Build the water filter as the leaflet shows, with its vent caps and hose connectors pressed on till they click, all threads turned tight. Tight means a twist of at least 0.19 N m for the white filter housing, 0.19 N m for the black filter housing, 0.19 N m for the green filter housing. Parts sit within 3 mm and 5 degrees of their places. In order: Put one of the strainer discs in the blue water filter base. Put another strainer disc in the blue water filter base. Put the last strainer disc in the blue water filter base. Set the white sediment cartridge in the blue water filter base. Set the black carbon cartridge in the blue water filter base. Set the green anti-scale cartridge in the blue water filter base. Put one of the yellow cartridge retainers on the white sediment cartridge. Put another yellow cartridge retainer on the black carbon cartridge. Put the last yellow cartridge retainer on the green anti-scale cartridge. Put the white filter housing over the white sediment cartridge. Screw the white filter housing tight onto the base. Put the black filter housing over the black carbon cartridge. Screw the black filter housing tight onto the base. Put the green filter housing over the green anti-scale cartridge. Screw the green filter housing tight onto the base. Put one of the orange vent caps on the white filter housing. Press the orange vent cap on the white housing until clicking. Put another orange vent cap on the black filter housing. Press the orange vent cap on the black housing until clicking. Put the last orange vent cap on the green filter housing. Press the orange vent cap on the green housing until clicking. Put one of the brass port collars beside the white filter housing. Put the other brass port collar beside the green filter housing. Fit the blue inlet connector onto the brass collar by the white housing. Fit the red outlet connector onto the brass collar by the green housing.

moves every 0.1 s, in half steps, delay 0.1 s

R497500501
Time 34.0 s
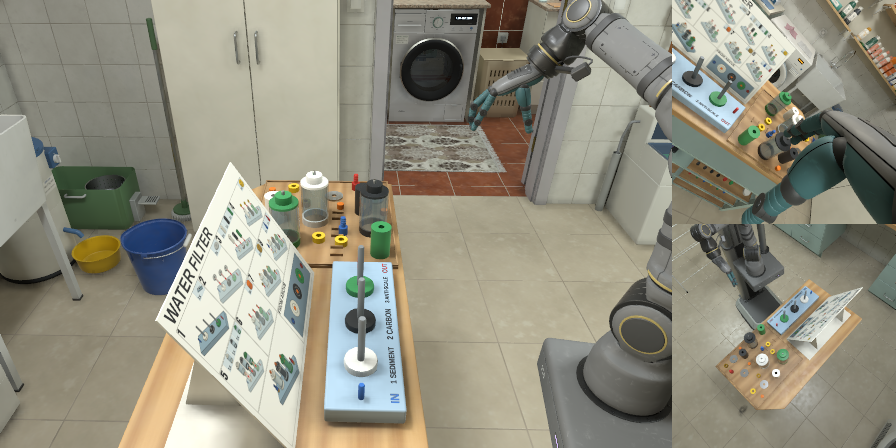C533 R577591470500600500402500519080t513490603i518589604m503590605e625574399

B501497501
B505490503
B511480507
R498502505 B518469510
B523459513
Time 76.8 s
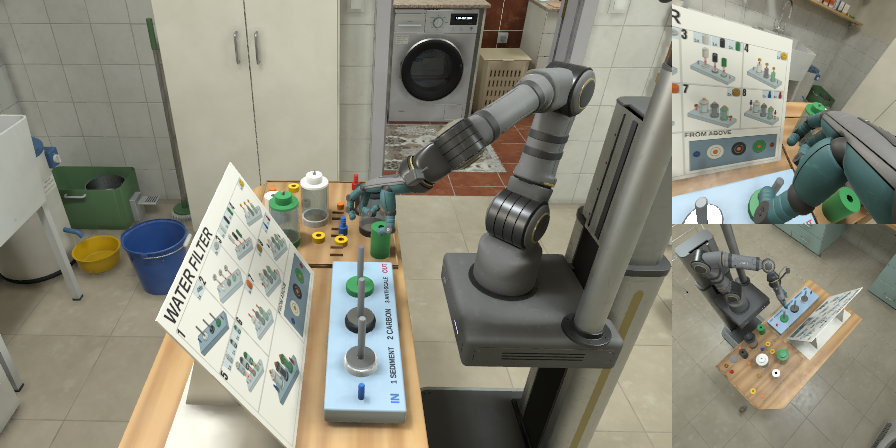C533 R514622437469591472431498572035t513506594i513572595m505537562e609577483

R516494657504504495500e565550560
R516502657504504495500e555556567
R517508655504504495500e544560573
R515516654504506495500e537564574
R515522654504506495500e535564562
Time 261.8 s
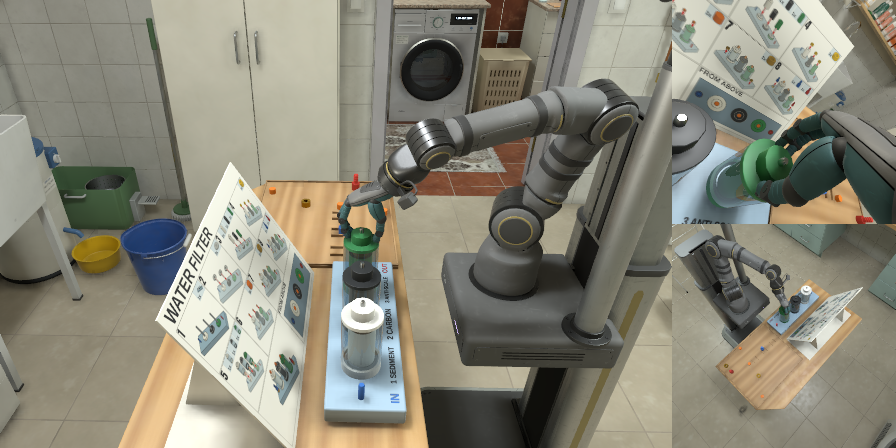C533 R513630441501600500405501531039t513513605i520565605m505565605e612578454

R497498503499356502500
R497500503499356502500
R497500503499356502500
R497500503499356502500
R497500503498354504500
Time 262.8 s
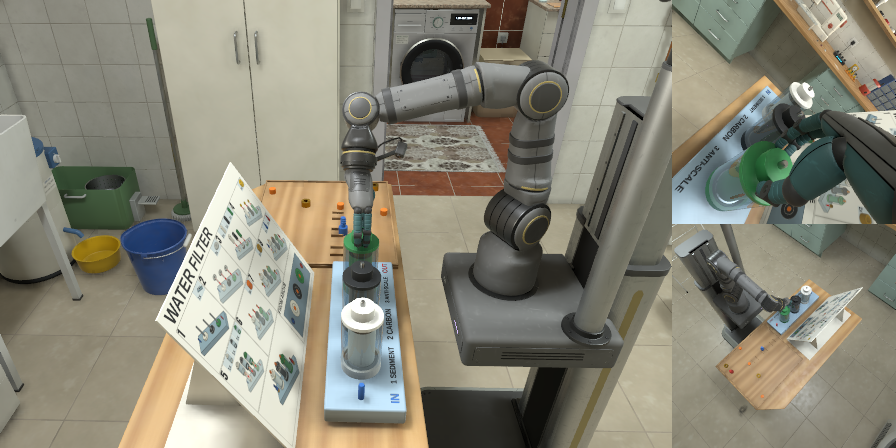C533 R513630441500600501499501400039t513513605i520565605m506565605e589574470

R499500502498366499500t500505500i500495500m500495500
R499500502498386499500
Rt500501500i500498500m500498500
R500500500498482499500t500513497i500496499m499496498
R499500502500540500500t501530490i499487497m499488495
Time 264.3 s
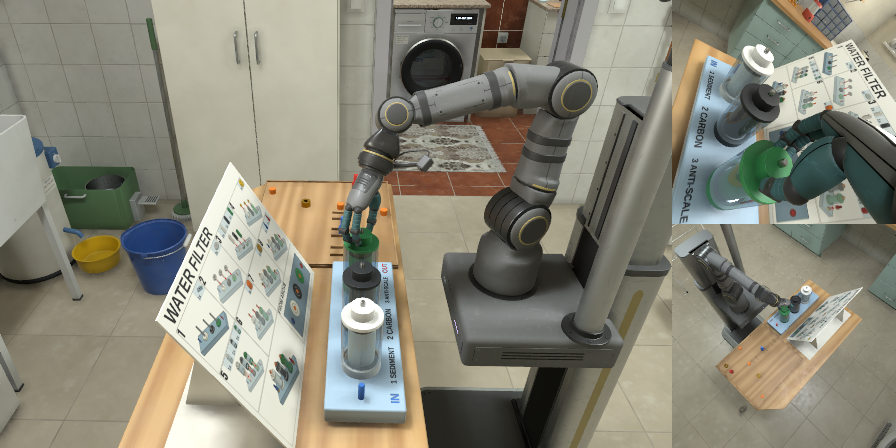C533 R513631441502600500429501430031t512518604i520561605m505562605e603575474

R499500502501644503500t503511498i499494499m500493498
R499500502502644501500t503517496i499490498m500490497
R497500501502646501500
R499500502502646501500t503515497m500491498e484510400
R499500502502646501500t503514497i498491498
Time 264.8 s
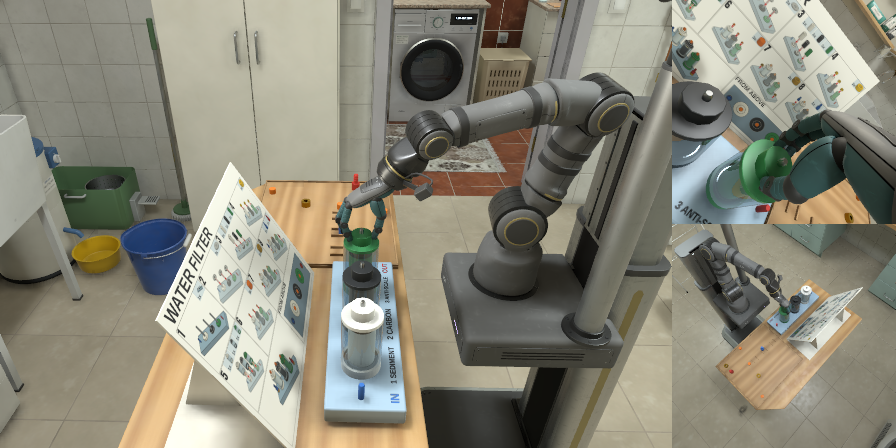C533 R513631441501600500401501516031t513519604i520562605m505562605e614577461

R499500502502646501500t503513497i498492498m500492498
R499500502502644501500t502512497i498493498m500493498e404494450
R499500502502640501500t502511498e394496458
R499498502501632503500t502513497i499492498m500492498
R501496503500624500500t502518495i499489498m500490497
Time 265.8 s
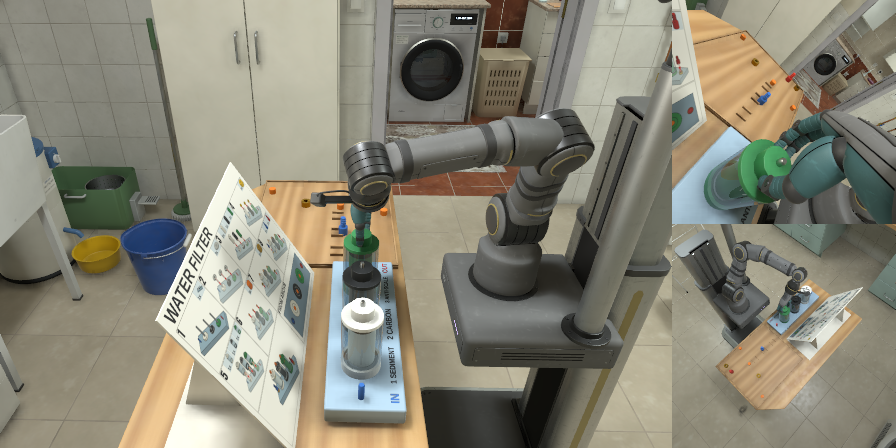C533 R512631441500600500516500599030t514518604i520562605m505561605e588583434

Rt500513497i499493499m500494498
R501500503500502500500t500511498i499494499m500495499
Rt500510498
Rt500508499i499495499m500496499
R501498503500498500500t500503500i500498500m500499500
R501498503500494500500t500500499i500501500m500501500
R501498503500476500500t500499500i500502500
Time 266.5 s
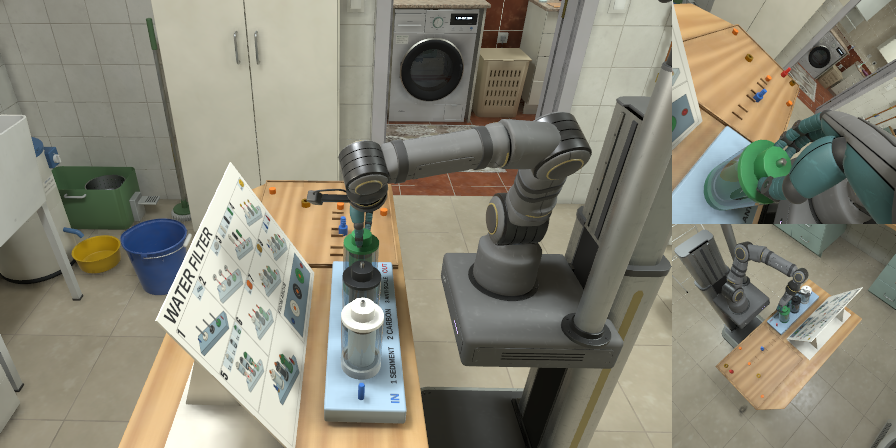C533 R512631441500600500519500598032t514517605i520562605m505562605e586584433

R499498502500452500500t500499500i500502500m500502500
R499498502500420500500t500498500i500503500m500503500
R499500502500394500500t500498500m500503500e571460581
R499502502500376500500i500501500e590472576
R499504502500364500500t499498500
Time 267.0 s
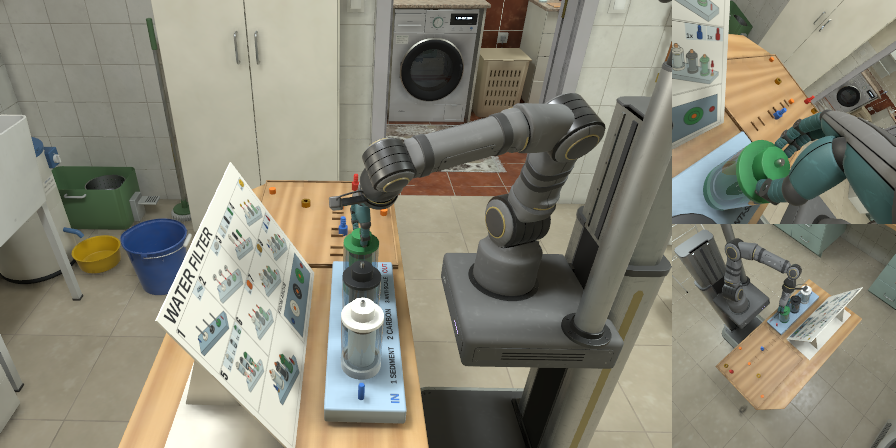C533 R513630441500600500478500598039t514514605i520566605m505565605e593579441

R500502500500360500500t499499500
R500500500500356500500
R499498502500356500500t499500500
R499498502499356502500
R499498502499356502500
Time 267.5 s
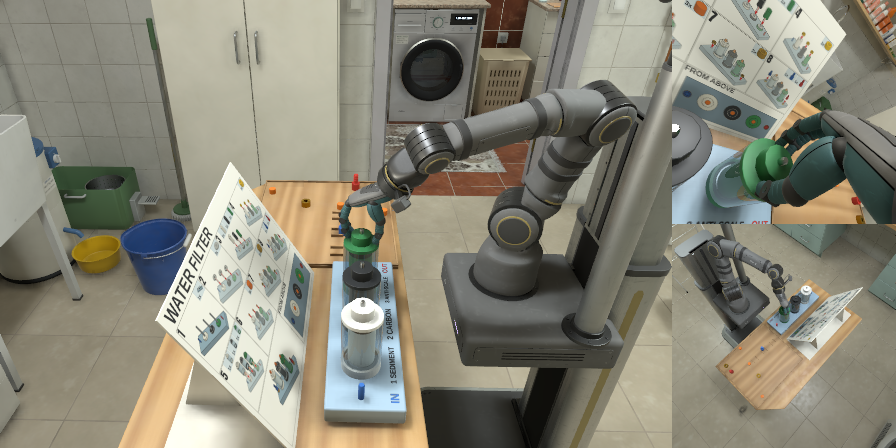C533 R513631441501600500409501542040t513513605i520565605m505566605e611578453

R497498503499356502500
R497498503499356502500
R496500505499356502500
R496500505499356502500
R497500503499356502500e412484519
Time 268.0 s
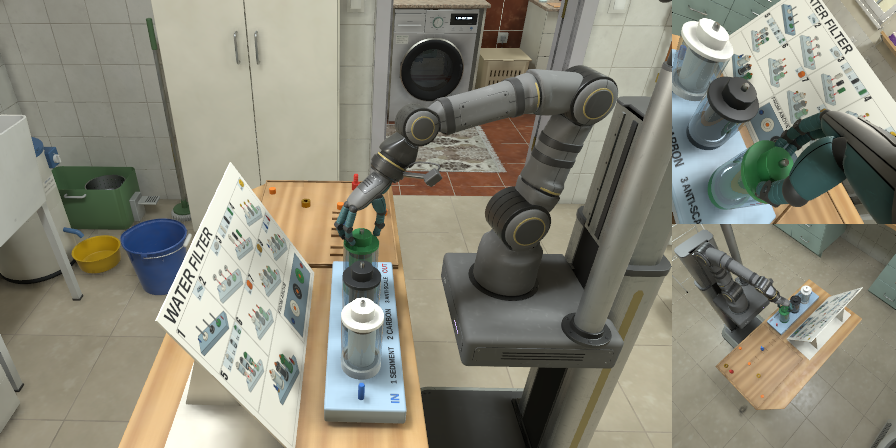C533 R513631441502600500413501452040t513513605i520565605m505566605e611576471

R495500502498354504500
R495498502498354504500
R497498503497354503500
R497500501497354501500
R497500501497356501500
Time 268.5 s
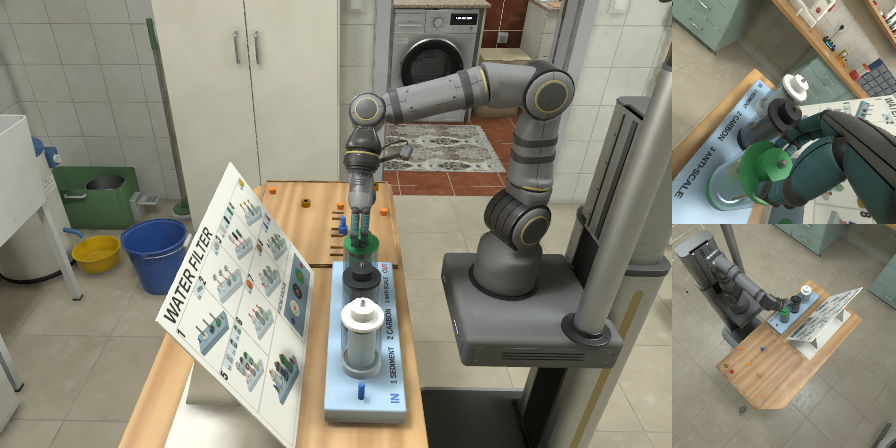C533 R513631441500600501488501401040t513513605i520565605m505566605e592574471

R500500500498358499500t500502500i500498500m500497500
R499500502498374499500t500505500i500495500m500495500
R501500503498398499500t500502500i500498500m500497500
R499500502498450499500t500511498i499495499m500496498
R500500500500504500500t501526492i499489497m500489496
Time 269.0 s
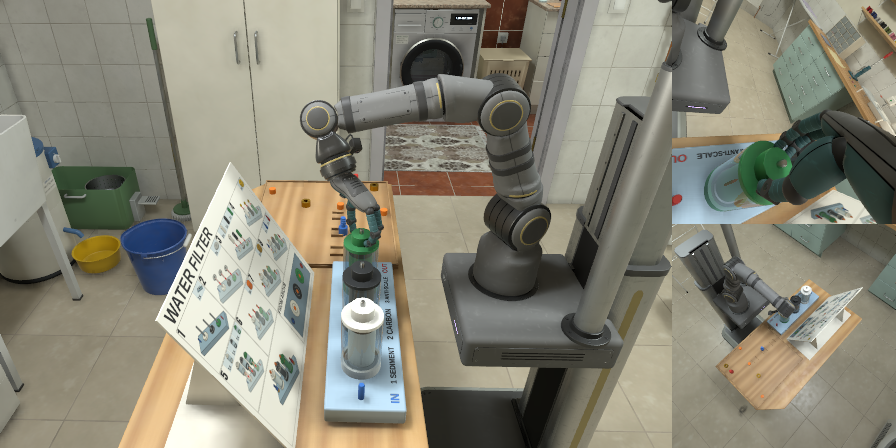C533 R512631441500600500566500424034t513515605i520562605m505562605e572578462

R500500500500562500500t503539484i498481495m500482493
R502498501500602500500t504539482i498481494m499482493
R502498501500628500500t504537484i498481494m499482493
R500498500500640500500t504533487i498484496m499485495
R500500500498644499500t503526491i498487497m500488496
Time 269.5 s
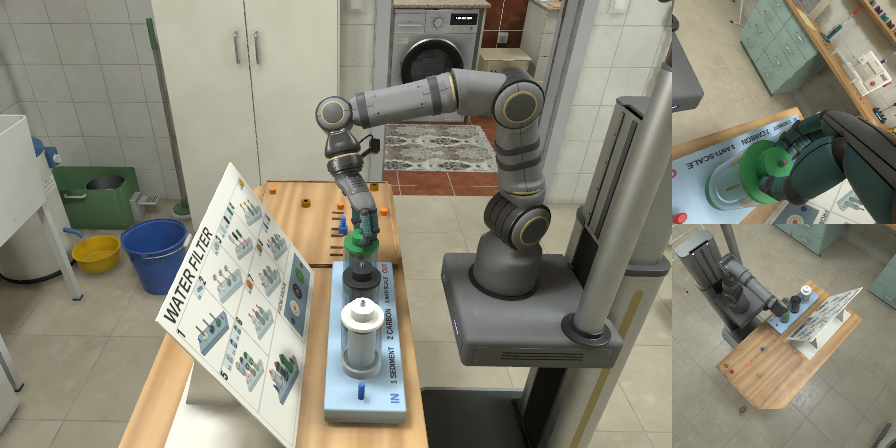C533 R512631441500600501526501403029t513519604i520560605m505561604e578575465

R500500500498646499500t502519495i498491498m500492498
R500500500498646499500t502513497i499494499m500494499
R499500502500644500500t502510498i499496499m500496499
R499500502499644502500t502507499i500497500m500497500
R499500502501644503500t502506500
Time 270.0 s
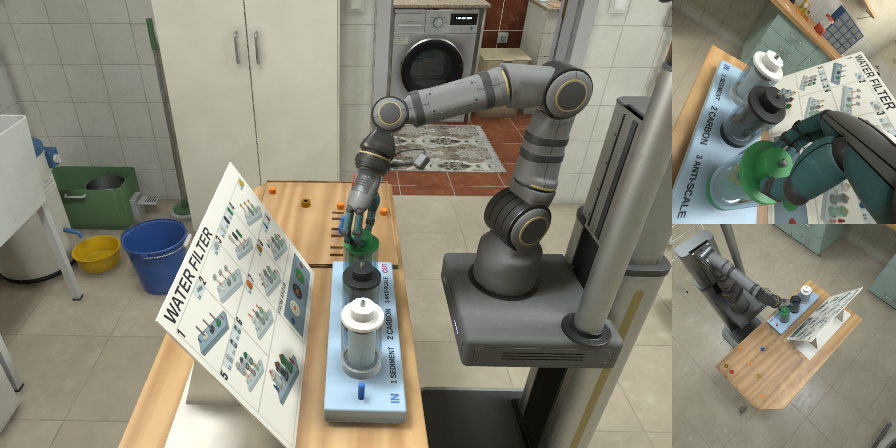C533 R513631441502600501437501423031t512518604i520561605m505562605e601574473

R499500502501644503500t502509499i499495499m500494499
R499500502501644503500t503514497i499491499m500491498
R499500502501644503500t503513497i499492498
R499500502502646501500t502511497m500493498
R499500502502646501500t502508499i499494499m500495499e471506405
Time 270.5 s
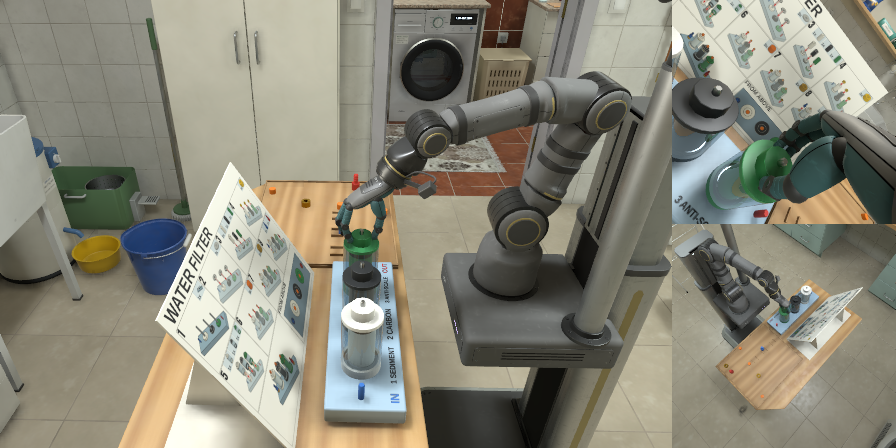C533 R513631441501600500400501505031t513519605i520562605m505562605e614577464

R499500502502646501500t501507498
R499500502502644501500t502511498i499492499m500492498
R499500502502642501500e396490459
R499500502500636500500t501512497
R501496503499630502500
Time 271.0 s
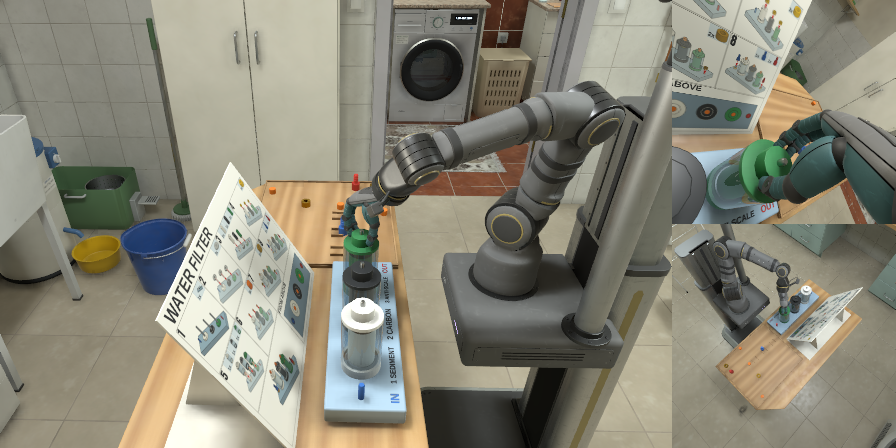C533 R512631441500600500445500583031t514518604i521562605m505562605e604577449

R501496503500620500500
R501498503500606500500
R499500502499582497500
R499500502499550497500t501511498i498494499m500494499
hold
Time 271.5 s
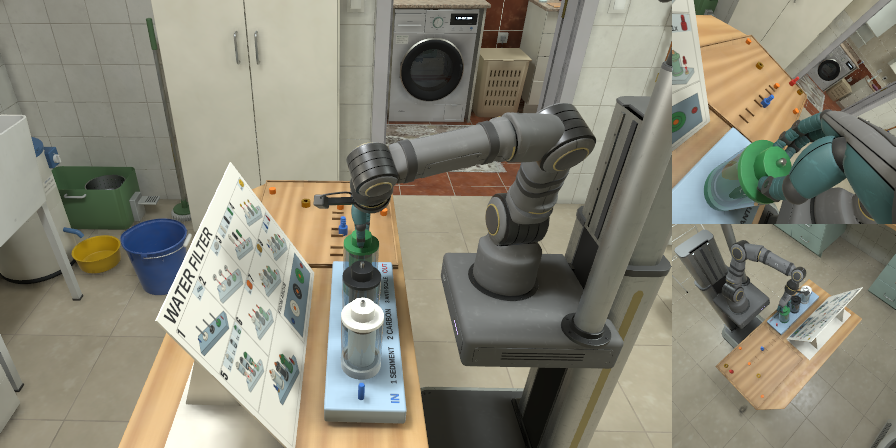C533 R512631441499600500513500599031t514518604i521561606m505561605e589582436

Rm500495498
Rt501510498
hold
Rt500512498
Rt500507499i500496499m500497499
Rt500501500i500499500m500499500
R501498503500488500500t500499500i500501500m500501500
R501498503500468500500t500498500i500502500m500502500e524480535
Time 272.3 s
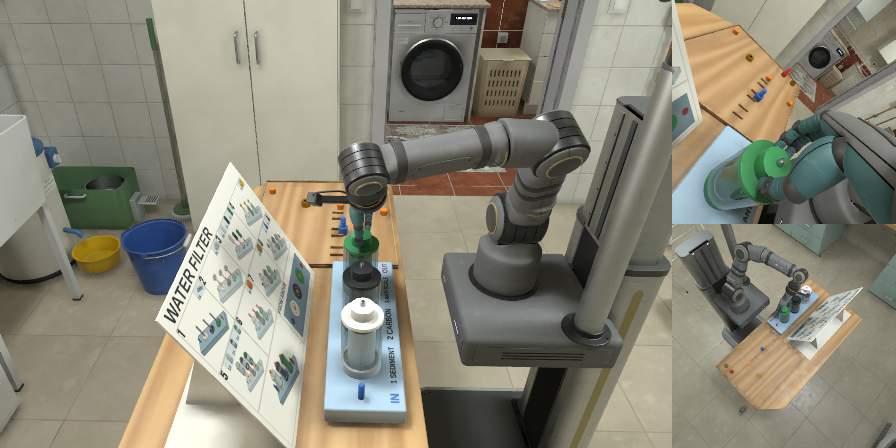C533 R512631441500600500519500598033t514517605i520562606m505562605e586583434

R501498503499442502500t500498500i499502500m500502500
R501498503499420502500t500498500i500503500m500503500
R499502502500404500500t500498500i500502500m500502500e557462592
R499504502501390498500i500502500e578480560
R498506499501378498500t499499500
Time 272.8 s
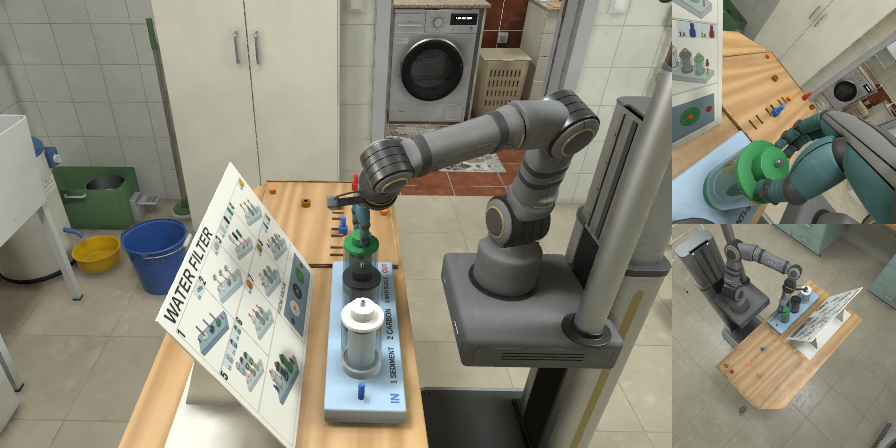C533 R513631441499600500484500599038t514514605i520565606m505565605e593578445

R500502500500368500500
R500496500499362502500
R499496502499358502500t499500500
R499496502499356502500
R499496502499356502500
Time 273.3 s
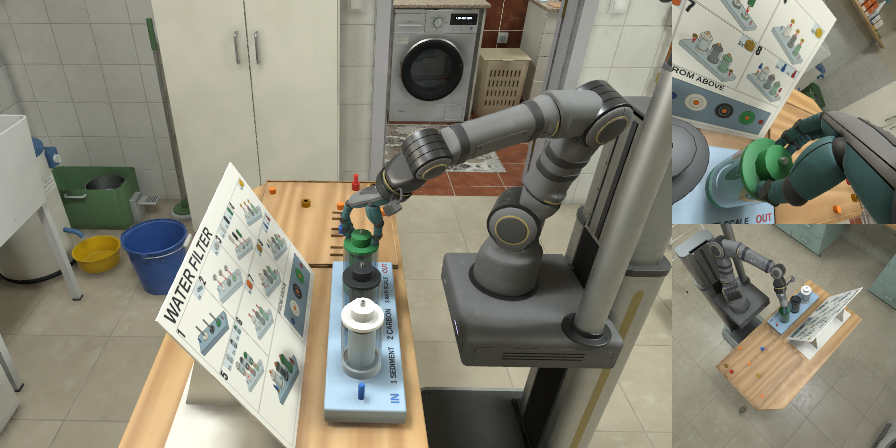C533 R513632441501600500416501554040t514513605i520566606m505565605e610578453

R498498504499356502500i500499500
R497498503499356502500
R496500505499356502500
R497502503499356502500
R497502503499356502500
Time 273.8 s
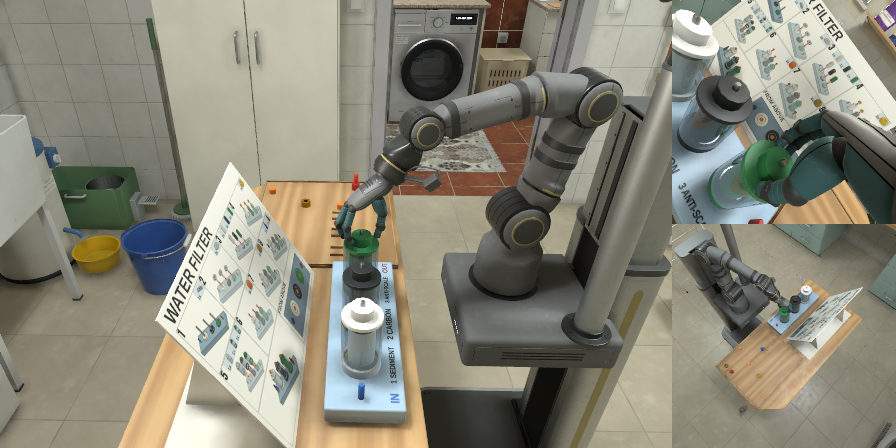C533 R513631441501600500407501463040t513513605i520565606m505566605e611576471

R497500503499356502500
R495498502498354504500
R495498502498354504500
R497498503498354504500
R497500501497354501500
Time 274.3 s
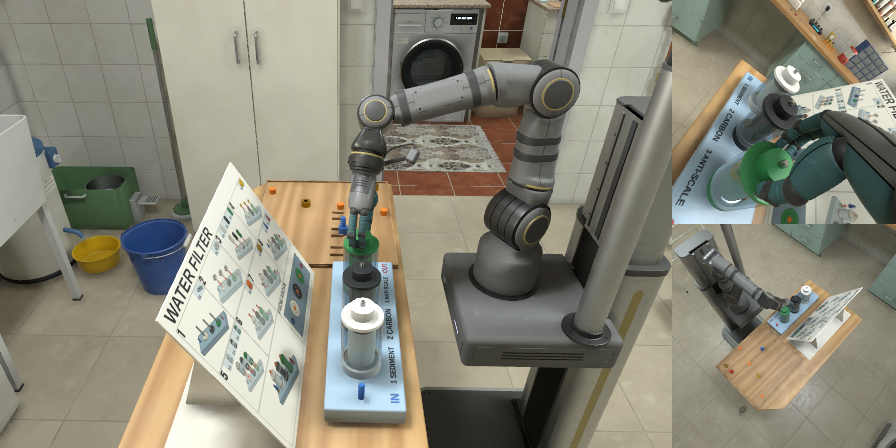C533 R513631441501600501475501403040t513513605i520565606m505566605e593574472

R499500502498356499500
R500500500498370499500
R500500500498390499500
R499500502498424499500
R501500503499456497500
